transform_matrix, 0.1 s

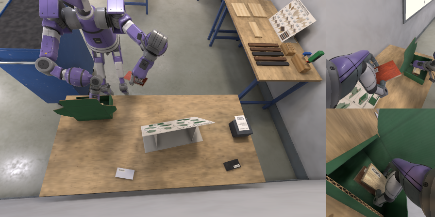R 522 -50 41, -1 -41 -91, 100 -1 -1, 31, tips 16 16 108, 15 80 112, 7 44 63, -10 42 56. L 572 280 419, -14 -22 -97, -85 52 1, 31, tips 17 -17 108, 15 -80 111, 6 -45 63, -10 -43 55. Base. Camera 1054 309 1039, -43 13 -89, 13 99 8
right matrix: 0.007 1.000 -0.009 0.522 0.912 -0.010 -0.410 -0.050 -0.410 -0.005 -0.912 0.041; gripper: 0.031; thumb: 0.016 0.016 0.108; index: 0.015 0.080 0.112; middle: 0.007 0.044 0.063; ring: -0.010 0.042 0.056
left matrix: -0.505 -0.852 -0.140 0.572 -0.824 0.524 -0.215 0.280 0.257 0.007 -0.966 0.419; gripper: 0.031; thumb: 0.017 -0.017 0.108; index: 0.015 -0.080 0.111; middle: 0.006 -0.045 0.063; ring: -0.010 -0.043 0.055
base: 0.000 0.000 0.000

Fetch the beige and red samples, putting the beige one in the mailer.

right matrix: 0.008 1.000 -0.006 0.522 0.913 -0.009 -0.408 -0.050 -0.408 -0.002 -0.913 0.021; gripper: 0.017; thumb: 0.016 0.025 0.107; index: 0.017 0.069 0.110
left matrix: -0.505 -0.851 -0.140 0.572 -0.824 0.524 -0.216 0.279 0.257 0.006 -0.966 0.419; gripper: 0.016; thumb: 0.018 -0.027 0.105; index: 0.017 -0.070 0.108
